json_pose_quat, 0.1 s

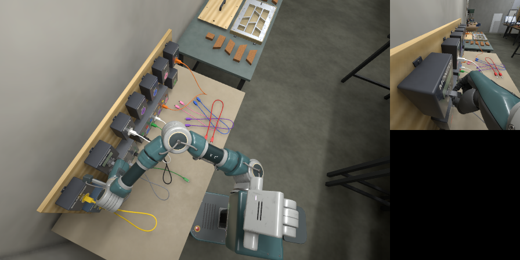R 638 -122 307, 55 -21 -81, -36 -93 0, 0, tips 11 44 121, 15 66 127, 7 45 61, -10 44 54, -22 43 49. Base. Camera 318 34 1211, -2 -40 -91, -98 -16 9
{"arm": {"position": [0.638, -0.122, 0.307], "rotation": [0.058, 0.935, -0.172, 0.306], "gripper": 0.000, "thumb": [0.011, 0.044, 0.121], "index": [0.015, 0.066, 0.127], "middle": [0.007, 0.045, 0.061], "ring": [-0.010, 0.044, 0.054], "little": [-0.022, 0.043, 0.049]}, "base": [0.000, 0.000, 0.000]}

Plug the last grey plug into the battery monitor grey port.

{"arm": {"position": [0.638, -0.125, 0.307], "rotation": [0.059, 0.930, -0.167, 0.322], "thumb": [0.015, 0.044, 0.121], "index": [0.017, 0.052, 0.123], "little": [-0.022, 0.042, 0.050]}, "base": [0.000, 0.000, 0.001]}
